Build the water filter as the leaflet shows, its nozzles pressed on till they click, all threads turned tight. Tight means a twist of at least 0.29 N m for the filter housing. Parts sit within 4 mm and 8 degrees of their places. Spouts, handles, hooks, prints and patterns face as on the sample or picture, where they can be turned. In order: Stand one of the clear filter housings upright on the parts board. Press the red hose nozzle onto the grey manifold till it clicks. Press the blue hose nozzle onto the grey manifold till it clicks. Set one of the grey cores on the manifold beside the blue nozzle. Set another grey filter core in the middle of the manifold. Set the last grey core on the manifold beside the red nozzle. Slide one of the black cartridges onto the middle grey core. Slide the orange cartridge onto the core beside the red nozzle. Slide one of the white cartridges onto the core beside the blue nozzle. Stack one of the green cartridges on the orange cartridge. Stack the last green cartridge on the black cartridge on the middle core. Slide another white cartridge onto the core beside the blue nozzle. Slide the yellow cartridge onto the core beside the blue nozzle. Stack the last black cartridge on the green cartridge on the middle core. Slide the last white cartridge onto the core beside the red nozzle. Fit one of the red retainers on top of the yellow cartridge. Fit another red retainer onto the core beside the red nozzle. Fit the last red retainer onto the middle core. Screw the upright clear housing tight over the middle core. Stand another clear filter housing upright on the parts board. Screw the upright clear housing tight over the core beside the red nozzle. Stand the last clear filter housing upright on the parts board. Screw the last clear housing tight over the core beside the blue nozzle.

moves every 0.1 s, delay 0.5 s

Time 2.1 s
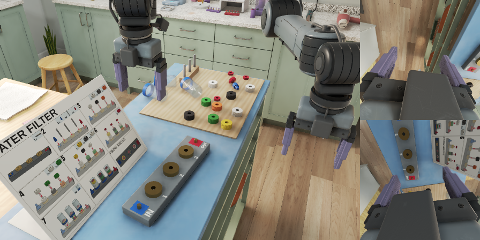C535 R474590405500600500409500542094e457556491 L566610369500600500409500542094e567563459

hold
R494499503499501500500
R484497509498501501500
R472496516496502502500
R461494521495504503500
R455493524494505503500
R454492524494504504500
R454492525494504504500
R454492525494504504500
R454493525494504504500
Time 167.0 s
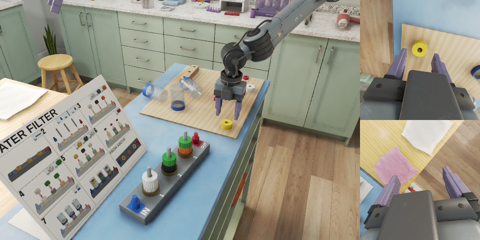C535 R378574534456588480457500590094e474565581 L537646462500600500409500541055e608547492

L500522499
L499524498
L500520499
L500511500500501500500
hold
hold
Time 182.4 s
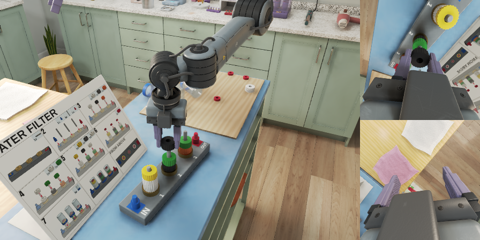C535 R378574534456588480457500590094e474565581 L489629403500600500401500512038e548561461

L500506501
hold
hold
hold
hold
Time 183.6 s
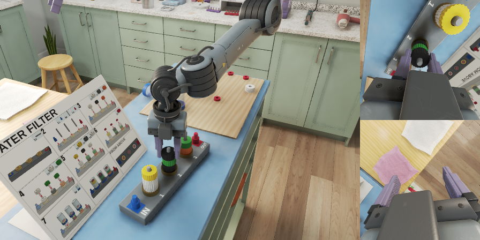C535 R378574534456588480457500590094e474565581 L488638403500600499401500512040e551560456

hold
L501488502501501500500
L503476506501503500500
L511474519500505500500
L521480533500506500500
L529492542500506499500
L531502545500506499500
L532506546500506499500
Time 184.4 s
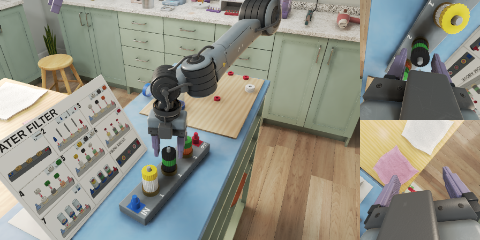C535 R378574534456588480457500590094e474565581 L489634403499600500401499513055e550561459

L531507547500506500500
L530507546501506500500
L530507545501506500500e547492518
L529507546500507500500
L531507545500507499500
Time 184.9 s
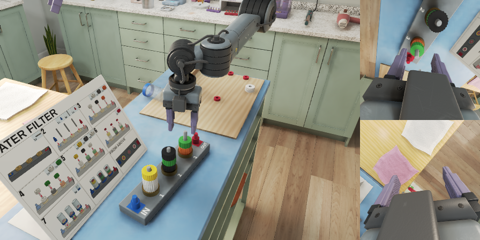C535 R378574534456588480457500590094e474565581 L501628423500600500403500524055e559565484

L530507546501506500500
L529507546501506501500
L530507546500506500500
L530507546500506500500
L530507547501507501500
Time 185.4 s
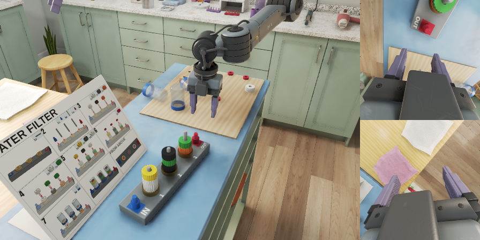C535 R378574534457588480457500590094e474565581 L518632448500600499407500536055e589558491

L530506546501507501500e518474456
L530506546500506500500e507482462
L530507546500506500500e500491474
L531507547500506500500
L531506546500506500500
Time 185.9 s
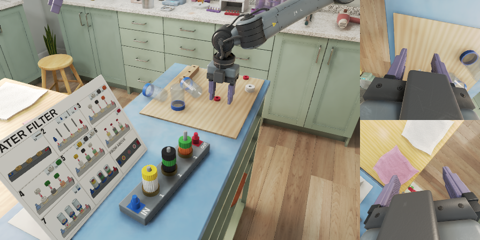C535 R378574534457588480457500590094e474565581 L532635471500600500411500545055e612544477

L530506546500506500500
L530506546500506500500
L530506546500506500500
L528507544500506500500
L521510533500504500500
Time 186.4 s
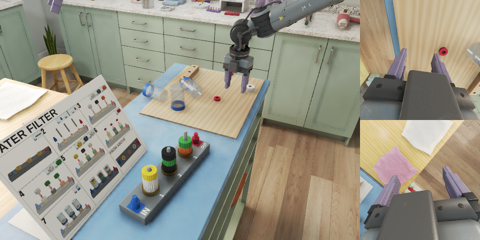C535 R378574534456588480457500590094e474565582 L551639499500600500418500557055e616536460

L512513520500503500500
L505509508
L502504503
hold
hold
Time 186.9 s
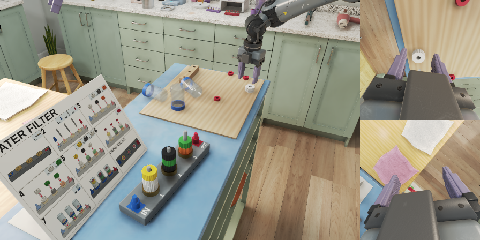C535 R378574534456588480457500590094e474565581 L567643523500600501425500566055e616540472

hold
L500506499e496503498
L500513498
L499519498
L500522499
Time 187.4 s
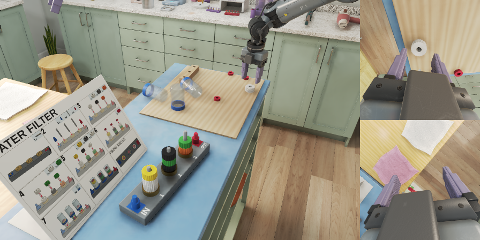C535 R378574534456588480457500590094e474565581 L569646527500600500426500568055e615541474

L501518499
L501512499
L501506500
hold
L500500500
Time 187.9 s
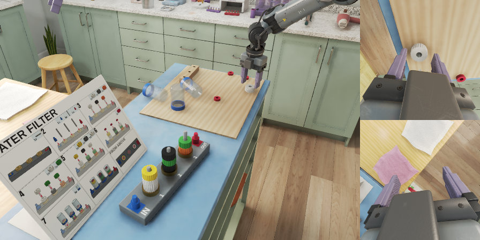C535 R378574534456588480457500590094e474565581 L569654526500600500426500567055e613543475

L500500500500500500477
hold
hold
hold
hold
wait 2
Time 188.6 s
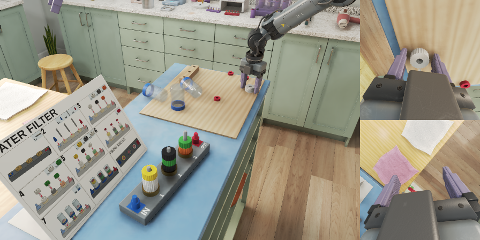C535 R378574534456588480457500590094e474565581 L569657526500600500426500567055e612544476

hold
L494497490500497500490
L486493479500493500500
L478490466500489500500
L474488460500487500500e504493481
L471487456500485500500e503493481
L471487455500485500500
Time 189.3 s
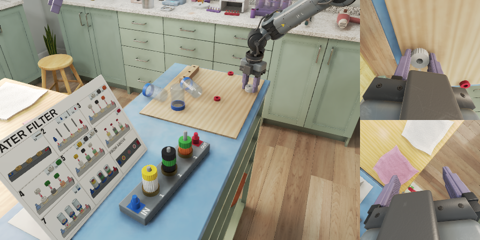C535 R378574534456588480457500590094e474565581 L568656524500600500425500566038e612544475

L471487456500485500500
L471487456500485500500
L470487456500485500500
L471487456500485500500
L471487456500485500500
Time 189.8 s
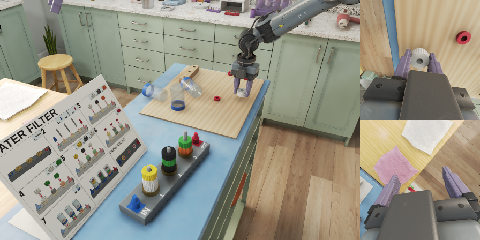C535 R378574534456588480457500590094e474565581 L554650503500600500411500545038e615540466

L471486456500485500500
L471486455500486500500e478523537
L471487455500486500500e466528539
L471487454499485499500
L471487455499485499500
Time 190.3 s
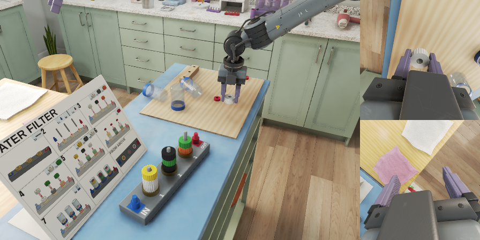C535 R378574534456588480457500590094e474565581 L538643479500600500402500518038e615541472

L471486455500485500500
L471486455500485500500
L471487456500485499500
L471486455499486499500
L471486455499485500500
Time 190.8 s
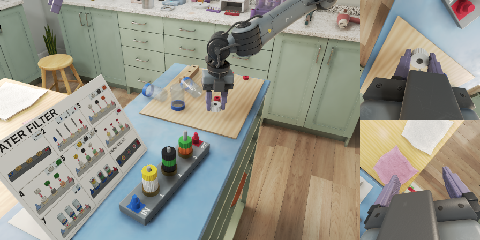C535 R378574534456588480457500590094e474565582 L522635454500600500401500490038e595556493

L473487457499486500500
L479495467500489500500
L487504480500493500500
L495506491499496500500
hold
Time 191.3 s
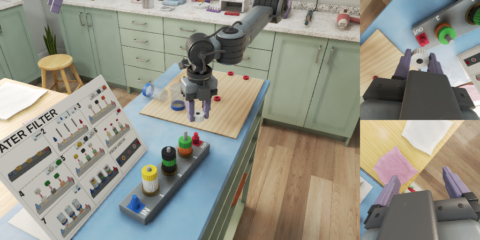C535 R378574534456588480457500590094e474565582 L507628430500600501408500462038e563564493

L500501500
hold
hold
hold
L499501501
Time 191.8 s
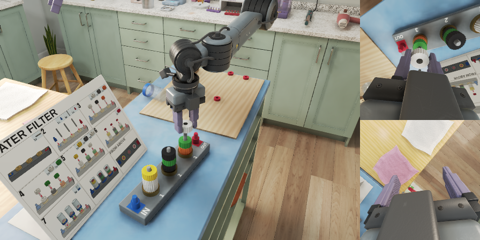C535 R378574534456588480457500590094e474565582 L500628420500600500413500451038e557565484

L499503501
L500506500
L500509500
L500514500500500501500
L500519501e508499486
L500517501e508499486
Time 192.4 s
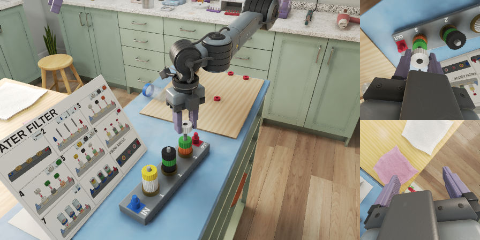C535 R378574534456588480457500590094e474565581 L500629420500600500413500451038e558565484

L500511500
L500506501
hold
hold
L500501500500500500517
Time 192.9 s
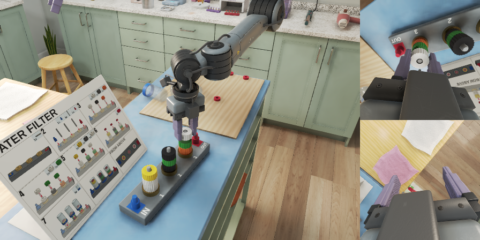C535 R378574534456588480457500590094e474565582 L500637420500600500413500451038e562565478

hold
hold
hold
hold
hold
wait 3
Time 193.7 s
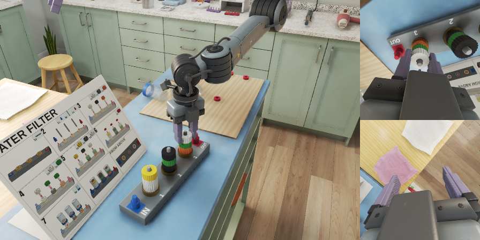C535 R378574534456588480457500590094e474565581 L500638420499600500413500451040e563565477

hold
L500488501500502500500
L501477505500504500500
L507476519500507500500
L514481534500509499500
L518494544500509499500
L518505548500509500500
L519510548501509500500
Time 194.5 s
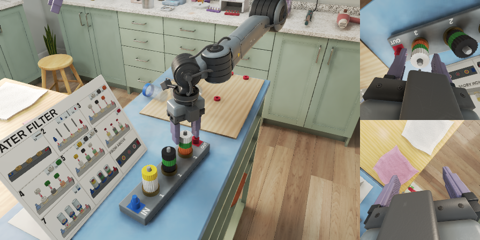C535 R378574534456588480457500590094e474565581 L500635421499600500412499453055e561565481

L519511548501509500488
L518511548500510500500e553485486
L519511549500510500500e552482473
L518511549500509500500e546480466
L517511549501509500500e536481460
